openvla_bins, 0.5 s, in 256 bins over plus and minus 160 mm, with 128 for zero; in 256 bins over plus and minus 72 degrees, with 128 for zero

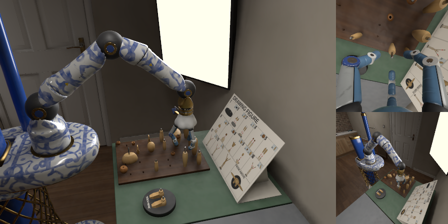R 75 132 1159, 2 87 49, 100 -2 0, 59, tips 0 -38 146, 33 19 146, -32 18 146. Base. Camera 828, -2 -87 -49

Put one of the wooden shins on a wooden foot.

129 141 136 128 128 128 90 128 131 128 124 127 128 131 126 128 128 128 128
